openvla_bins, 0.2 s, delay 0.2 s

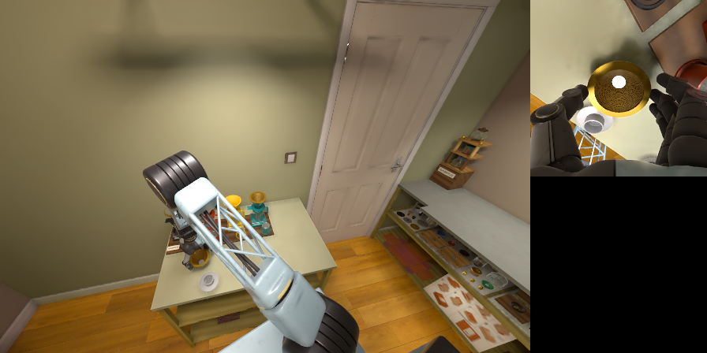R -370 448 988, 0 81 59, 47 -52 71, 106, tips 0 -64 177, 30 72 178, 0 64 179, -30 72 178. Base. Camera 999, 0 -82 -58

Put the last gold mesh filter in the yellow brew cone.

129 107 117 128 128 128 152 128 128 128 128 128 128 128 128 128 128 128 128 128 128 128
